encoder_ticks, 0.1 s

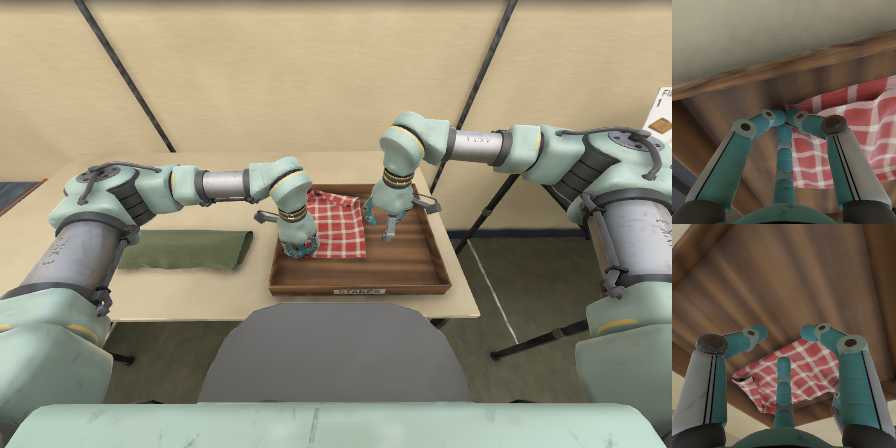R joints 92 32 -94 108 -122 105 105, 467 -126 84, 0 0 -100, -46 89 0, 44, tips 0 -30 147, 26 15 147, -26 15 147. L joints 81 29 -91 112 -133 107 68, 434 91 22, 0 0 -100, 95 31 0, 2, tips 0 11 146, 5 -3 148, -10 -5 147. Torso joints 280. Base. Head 0 50. Camera 102 -1 531, 64 0 -77, 0 -100 0
3098,2416,983,3276,656,3247,3240,44,0,-30,147,26,15,147,-26,15,147,2971,2373,1015,3327,529,3263,2820,2,0,11,146,5,-3,148,-10,-5,147,280,0,0,2048,2047,2616

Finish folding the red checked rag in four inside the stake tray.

3066,2355,1002,3300,624,3261,3397,44,0,-30,147,27,16,147,-26,15,147,2968,2373,1013,3326,527,3261,2820,2,0,-2,139,-14,8,134,8,5,136,280,0,0,2048,2047,2616
